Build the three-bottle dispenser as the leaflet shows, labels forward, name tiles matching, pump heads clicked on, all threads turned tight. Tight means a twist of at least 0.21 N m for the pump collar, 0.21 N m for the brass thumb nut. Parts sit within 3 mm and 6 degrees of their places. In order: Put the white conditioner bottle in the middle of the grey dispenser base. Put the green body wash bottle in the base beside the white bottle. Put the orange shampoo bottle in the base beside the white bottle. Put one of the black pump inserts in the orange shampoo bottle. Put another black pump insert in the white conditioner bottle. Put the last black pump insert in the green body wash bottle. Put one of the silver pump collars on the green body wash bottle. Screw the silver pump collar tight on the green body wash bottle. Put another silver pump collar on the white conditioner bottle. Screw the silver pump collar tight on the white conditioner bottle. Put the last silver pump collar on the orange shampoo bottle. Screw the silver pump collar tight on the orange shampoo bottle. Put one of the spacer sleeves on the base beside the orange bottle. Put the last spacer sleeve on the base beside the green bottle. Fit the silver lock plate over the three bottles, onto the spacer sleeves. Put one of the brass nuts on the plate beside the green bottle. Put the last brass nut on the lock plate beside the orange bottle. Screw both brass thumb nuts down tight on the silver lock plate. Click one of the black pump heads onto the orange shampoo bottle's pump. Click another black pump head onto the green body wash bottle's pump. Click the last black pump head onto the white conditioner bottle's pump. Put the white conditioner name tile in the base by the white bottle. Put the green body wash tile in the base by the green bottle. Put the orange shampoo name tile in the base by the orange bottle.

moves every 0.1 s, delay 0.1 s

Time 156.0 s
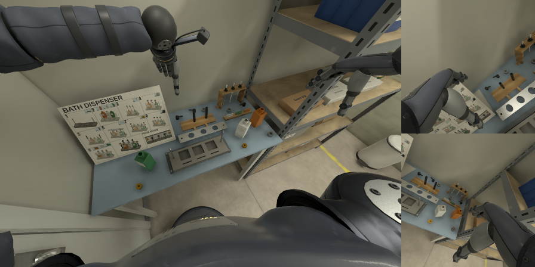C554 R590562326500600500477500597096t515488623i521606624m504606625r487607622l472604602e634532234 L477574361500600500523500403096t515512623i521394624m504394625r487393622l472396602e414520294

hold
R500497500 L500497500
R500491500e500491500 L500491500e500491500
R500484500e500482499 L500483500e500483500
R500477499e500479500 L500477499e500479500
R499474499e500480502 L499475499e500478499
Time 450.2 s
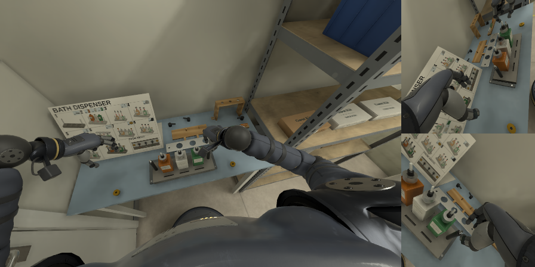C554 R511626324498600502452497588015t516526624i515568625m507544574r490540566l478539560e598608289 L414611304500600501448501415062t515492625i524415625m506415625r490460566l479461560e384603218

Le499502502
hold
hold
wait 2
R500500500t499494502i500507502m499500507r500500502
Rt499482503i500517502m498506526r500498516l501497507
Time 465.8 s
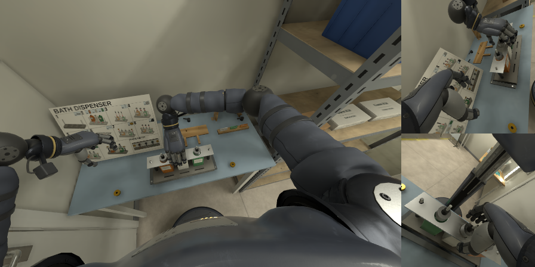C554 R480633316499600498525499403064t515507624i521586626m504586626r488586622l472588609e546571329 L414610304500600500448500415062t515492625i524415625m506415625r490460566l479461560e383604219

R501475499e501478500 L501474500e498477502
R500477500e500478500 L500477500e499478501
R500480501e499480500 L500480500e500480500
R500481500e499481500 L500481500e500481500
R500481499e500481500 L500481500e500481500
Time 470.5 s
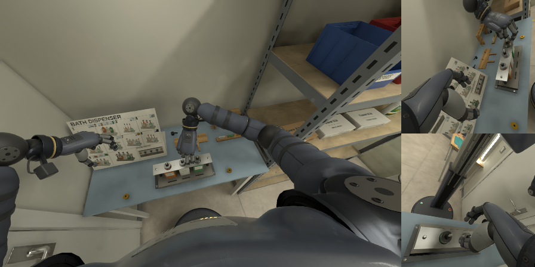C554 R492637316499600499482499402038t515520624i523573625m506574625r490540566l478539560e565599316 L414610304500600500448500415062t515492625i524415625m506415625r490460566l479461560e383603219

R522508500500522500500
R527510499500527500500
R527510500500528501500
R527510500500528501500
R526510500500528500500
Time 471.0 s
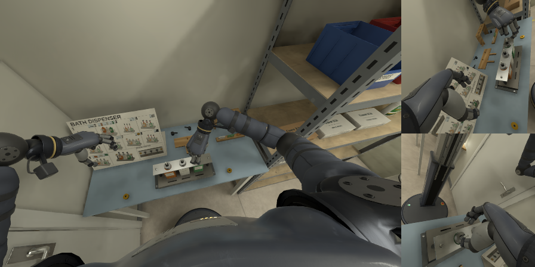C554 R502641317499600500446499416038t515520624i523573625m506574625r490540566l478539560e583602307 L414610304500600500448500415062t515492625i524415625m506415625r490460566l479461560e382603219

R525510500500527500500
R525510500500527500500
R526510500500528500500
R527510500500528500500
R526510500500527500500
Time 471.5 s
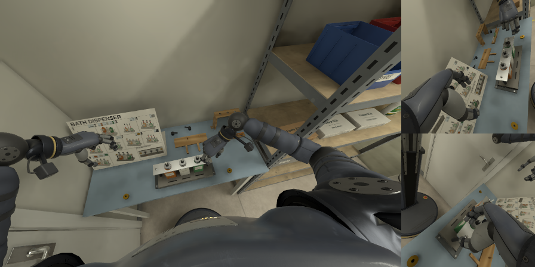C554 R517647317499600500410499455038t515520624i523573625m506574625r490540566l478539560e606600292 L414610304500600500448500415062t515492625i524415625m506415625r490460566l479461560e383603219

R526510500500527500500
R525510500500528500500
R524512501501528500500
R524514501501527500500
R522516500500527500500
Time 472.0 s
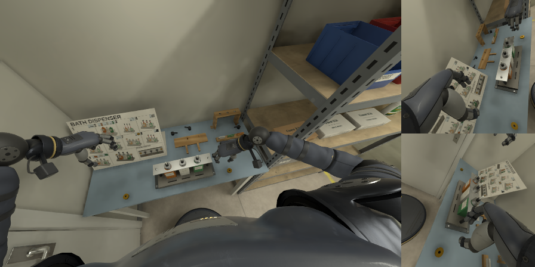C554 R531653317500600501400500507038t515520624i523573625m506574625r490540566l478539560e622591277 L414610304500600500448500415062t515492625i524415625m506415625r490460566l479461560e383603219

R520519500500528500500
R517522500500528500500e502509471
R513524500500528500500e494522465
R510526500500528499500e486531460
R507527500500528499500e478538457
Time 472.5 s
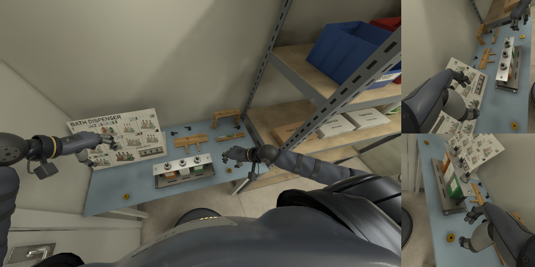C554 R541664317499600501418499557038t515520624i523573625m506574625r490540566l478539560e625592262 L414610304500600500448500415062t515492625i524415625m506415625r490460566l479461560e383603219

R504528500500527499500
R502527500500523499500
R500523500500517499500
R499514500500509500500
L500500500
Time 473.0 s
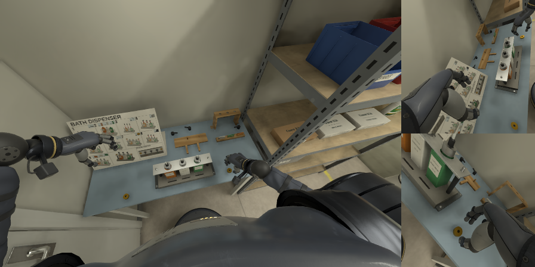C554 R544678317500600500450500587038t515520624i523573625m506574625r490540566l478539560e611610242 L414610304500600500448500415062t515492625i524415625m506415625r490460566l479461560e383603219

R500501500
hold
R500502499
R499509499500500499500
R498516499
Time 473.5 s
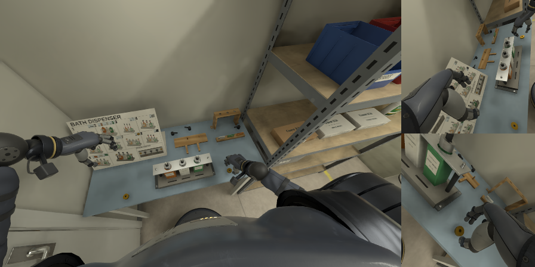C554 R543679317500600500452499588038t515520624i523573625m506574625r490540566l478539560e610611240 L414610304500600500448500415062t515492625i524415625m506415625r490460566l479461560e383603219

R498517500
R500514500
R501508499
hold
R500500500
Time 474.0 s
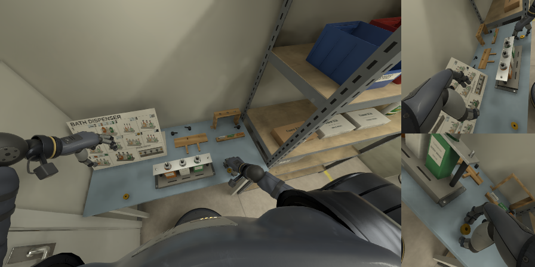C554 R543686317501600500452500588038t515520624i523573625m506574625r490540566l478539560e607613240 L414610304500600500448500415062t515492625i524415625m506415625r490460566l479461560e383603219

Rt500505500i500497500m500496500
Rt500512500i500489500m500488500
Rt500512500m500488500
Rt500510500i500490500m500492500
Rt500504499i500500499m500499499r500500499l501500499
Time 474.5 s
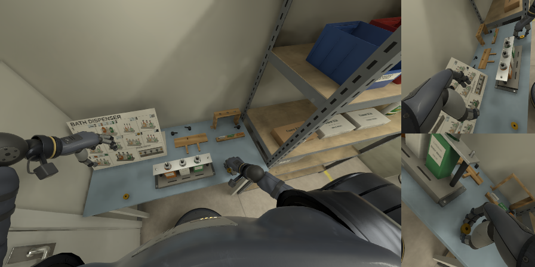C554 R543686317501600500452500588022t515528625i524565626m506565626r490540566l478539560e607613240 L414610304500600500448500415062t515492625i524415625m506415625r490460566l479461560e383603219

Rt501511496i499498498m500497497r500500497l501500497
Rt501517494i499495498m500493496
Rt501515495i499493498r500500497
Rt501515496i499491498m499491497r500500497l501501497
Rt501514496
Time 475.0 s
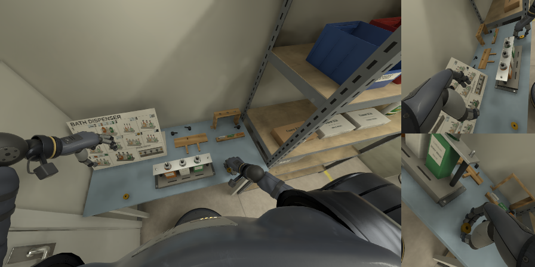C554 R543687317501600500452500588020t516531624i524566625m507566625r490540563l479539557e607613240 L414610304500600500448500415062t515492625i524415625m506415625r490460566l479461560e383603219

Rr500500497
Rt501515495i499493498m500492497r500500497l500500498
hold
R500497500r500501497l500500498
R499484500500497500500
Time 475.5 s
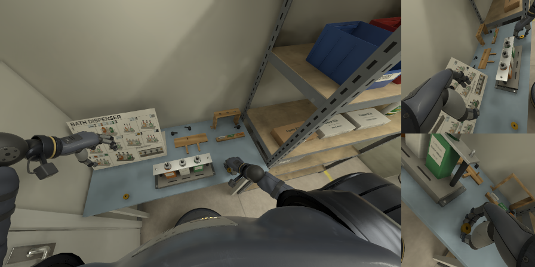C554 R543686317501600500452500588019t516530624i524565625m506565625r490540559l479540553e607613240 L414610304500600500448500415062t515492625i524415625m506415625r490460566l479461560e383603219

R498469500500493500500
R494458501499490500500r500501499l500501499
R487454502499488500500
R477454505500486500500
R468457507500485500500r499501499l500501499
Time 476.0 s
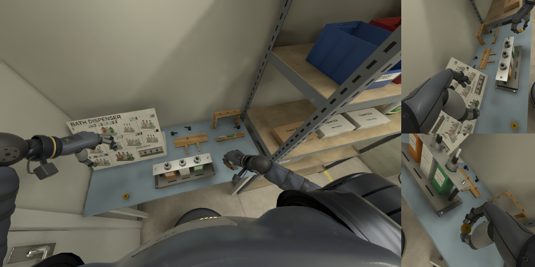C554 R538667318501600500438500579019t516530624i524565625m506565625r490541557l478541552e615606248 L414610304500600500448500415062t515492625i524415625m506415625r490460566l479461560e382603219

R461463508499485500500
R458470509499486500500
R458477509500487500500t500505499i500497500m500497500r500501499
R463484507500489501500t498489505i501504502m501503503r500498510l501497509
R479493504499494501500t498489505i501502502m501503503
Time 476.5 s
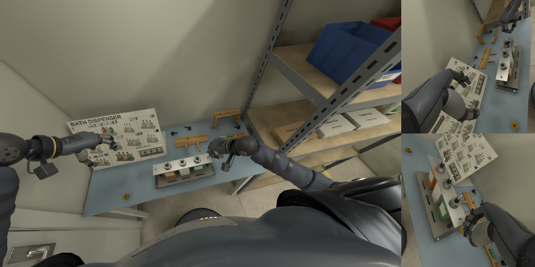C554 R517650322501600501420501560000t516545620i523558623m506557622r490542556l478542551e607611268 L414610304500600500448500415062t515492625i524415625m506415625r490460566l479461560e383603219

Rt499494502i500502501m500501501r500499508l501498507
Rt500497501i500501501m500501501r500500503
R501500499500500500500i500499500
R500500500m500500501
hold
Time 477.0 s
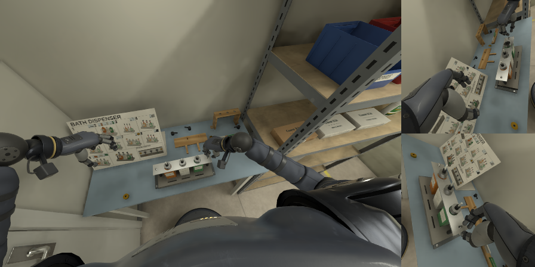C554 R514649323501600500418501557010t515534624i524560625m506560625r490540566l479539559e603613273 L414610304500600500448500415062t515492625i524415625m506415625r490460566l479461560e382603219

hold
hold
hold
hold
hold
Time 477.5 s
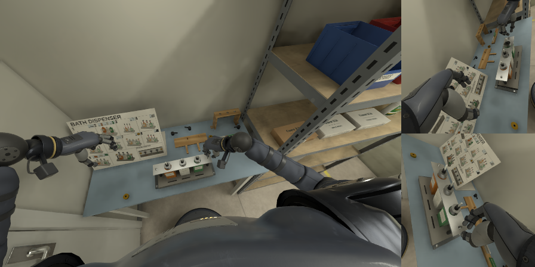C554 R514649323501600500418501557010t515534624i524560625m506559626r490540566l479539559e603613273 L414610304500600500448500415062t515492625i524415625m506415625r490460566l479461560e383603219

Rt500495501i500507502m500497497
Rt500481503i499522504m499487485
Rt500466501i496535501m499482466
Rt500461498i494535497m499490458
Ri495526495m501498466
Rt500484497i495514497m501502482
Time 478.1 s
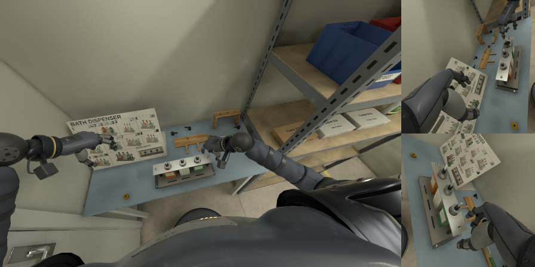C554 R514649323501600500418501557047t515504626i520592627m505541593r490540566l479539559e603613273 L414610304500600500448500415062t515492625i524415625m506415625r490460566l479461560e383603219

hold
hold
R502506514497506503500t500504501i499496501
R504512528493511506500t500511501i499489501
R505515535491514507500t500513501i499488501
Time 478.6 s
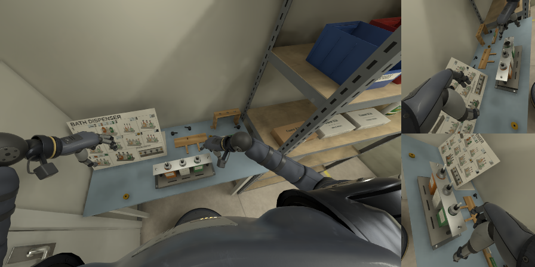C554 R514650325499600498420501560069t515489623i515604624m506543575r490540566l479539559e603613273 L414610304500600500448500415062t515492625i524415625m506415625r490460566l479461560e383603219

R505516537492515508500t500512500i500490500
R505516536492515509500t500511500i500490500
R506516536493515510500t500512500i500489500
R506516536494515510500t500513500i500489500
R506517536494516510500t500511500i500490500
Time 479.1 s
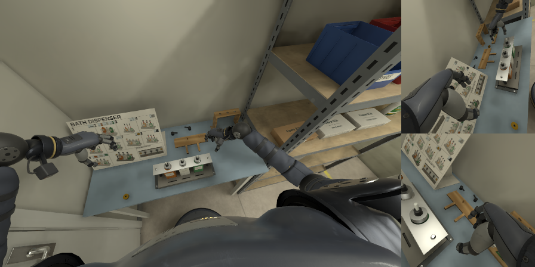C554 R516659344481597484439501579041t515508625i515585626m506543575r490540566l479539559e597616276 L414610304500600500448500415062t515492625i524415625m506415625r490460566l479461560e383603219

R506517536495516510500t500504500i500496500m500500499
R505517535495515511500t501517497i502482497m500500497r500500498l500501498
R505516535496515511500t500502500i500497500m501500500r501500500l500501500
R506517534497515511500t501513498i501484497m500500499r500500499l500500499
R505520531497515511500t500494501i499506501m500500502r500500501l500500501
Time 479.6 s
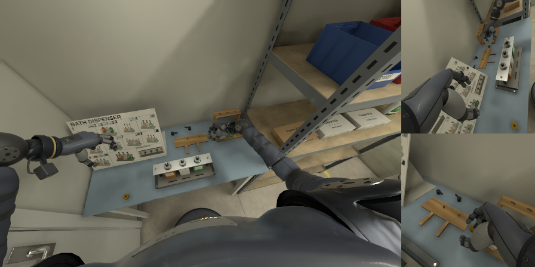C554 R518668364456588483464501593015t515526623i516568624m506543573r490540565l479539558e587619281 L414610304500600500448500415062t515492625i524415625m506415625r490460566l479461560e383603219

R505524525498514510500
R503525515499511507500
R501522506500508505500
R500513501
Ri500501500
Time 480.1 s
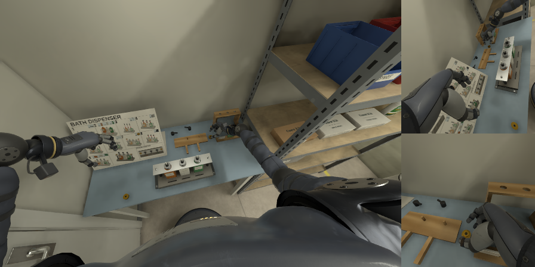C554 R519680376439579491486500599023t515520624i515573625m506543575r490540566l479539559e578622283 L414610304500600500448500415062t515492625i524415625m506415625r490460566l479461560e383603219

hold
hold
R500508500
R499516500
R499516500
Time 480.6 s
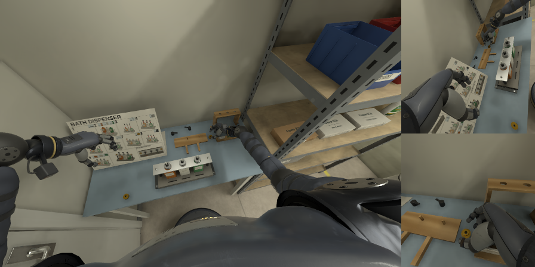C554 R520682376439579492487500599024t515520624i515574625m506543575r490540566l479539559e577622283 L414610304500600500448500415062t515492625i524415625m506415625r490460566l479461560e383603219

R500512500
R500507500
hold
R500502499t498500500
R500502499499500500500t498504500i499496500
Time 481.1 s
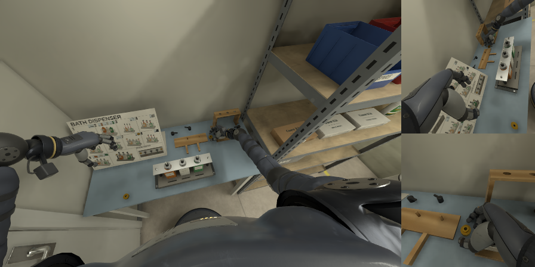C554 R519687376439579492487500599024t516520624i515574625m506543575r490540566l479539559e574622285 L414610304500600500448500415062t515492625i524415625m506415625r490460566l479461560e383603219

Rt499512500i500488500
hold
Rt499512500i500487500
Rt499504499i500495499m500500499
Rt500509497i501490496m500500497r500500497l500500498
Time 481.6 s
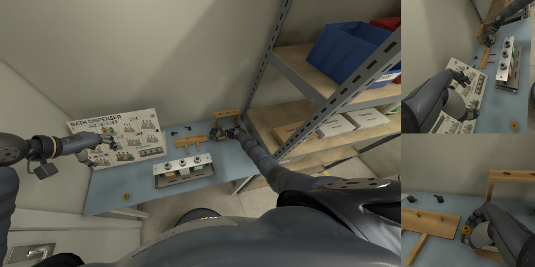C554 R519687376439579492487500599011t516528625i515566626m506543575r490540566l479539559e574622285 L414610304500600500448500415062t515492625i524415625m506415625r490460566l479461560e383603219

Rt501513495i503485494l501500497
Rm500500497r500500497
Rt500515496i502486496m500500497r500500497l501501498
Rm500500497r500500497l501500498
Rt499514496m500500497l500500498
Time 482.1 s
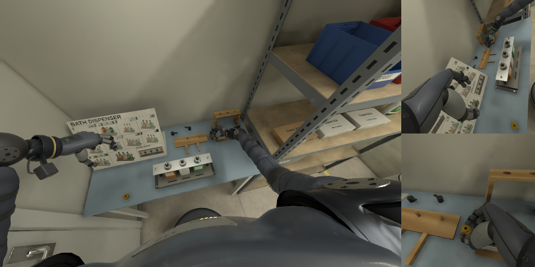C554 R519687376439579492487500599010t517529624i516564625m506543571r490540563l479540556e574622285 L414610304500600500448500415062t515492625i524415625m506415625r490460566l479461560e383603219

R500501499m500500497r500500497l500500498
R500497499
R500492499t500514496m500500497r500501497l500501498
R500485500501501498500t501509498i501490498m500500497l500501498
R500481499501502496500t501506499i501494499m500500497
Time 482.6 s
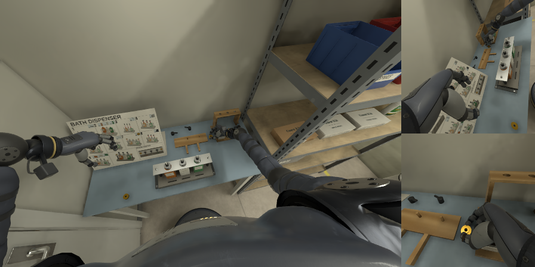C554 R519685376439579492487500599006t515531624i516562625m506544567r490540559l479540553e575622284 L414610304500600500448500415062t515492625i524415625m506415625r490460566l479461560e383603219

R501477498501504491500t501505499i500495499m500501498r500501499l500501499
R503475496501507485500t501507498i501494498
R508475494501508483500t501508498i501492498r499501499
R513478492500509482500t501509497i501491497r499501499l500500499
R518484490499509481500t501511497i501489497m500501499
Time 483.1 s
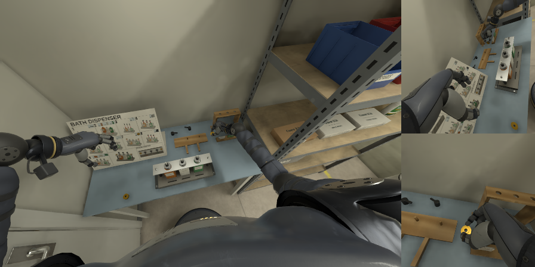C554 R522674374456590498497500600007t516531624i516563625m506544563r490541557l478542552e579623278 L414610304500600500448500415062t515492625i524415625m506415625r490460566l479461560e383603219

R521489488499509481500t502512497i502488496r500502499
R522493488499509482500
R522497488498509481500t501513497i502487496
R522499488496509481500t501513496
R522500487496509481500
